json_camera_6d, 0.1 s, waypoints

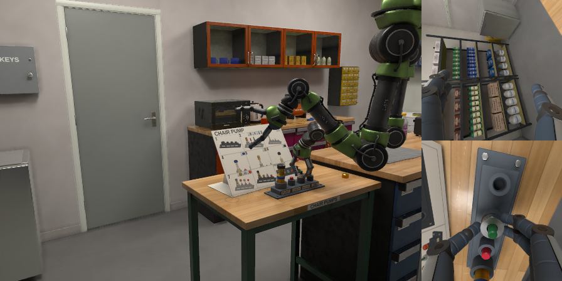R 454 168 1528, 3 98 18, 71 10 -70, 30, tips 0 -25 145, 12 22 146, -12 23 146. L 132 -49 1151, -91 32 25, 36 93 11, 126, tips 0 75 145, 12 -74 147, -12 -74 147. Base. Camera 537, -2 -98 -19
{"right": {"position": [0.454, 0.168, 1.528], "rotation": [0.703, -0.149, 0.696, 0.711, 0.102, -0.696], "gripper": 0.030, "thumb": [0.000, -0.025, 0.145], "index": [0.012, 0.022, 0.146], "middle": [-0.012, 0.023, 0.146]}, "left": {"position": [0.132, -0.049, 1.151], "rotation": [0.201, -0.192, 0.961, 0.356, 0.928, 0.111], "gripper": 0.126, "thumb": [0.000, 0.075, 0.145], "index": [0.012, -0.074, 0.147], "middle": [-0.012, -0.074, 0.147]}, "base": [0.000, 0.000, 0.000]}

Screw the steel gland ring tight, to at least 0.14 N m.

{"right": {"position": [0.453, 0.168, 1.528], "rotation": [0.990, -0.051, 0.132, 0.139, 0.177, -0.974], "gripper": 0.012, "thumb": [0.000, 0.003, 0.132], "index": [0.012, 0.001, 0.138], "middle": [-0.012, 0.002, 0.138]}, "left": {"position": [0.132, -0.049, 1.151], "rotation": [0.201, -0.191, 0.961, 0.361, 0.926, 0.109], "gripper": 0.126, "thumb": [0.000, 0.075, 0.145], "index": [0.012, -0.074, 0.147], "middle": [-0.012, -0.074, 0.147]}, "base": [0.000, 0.000, 0.000]}
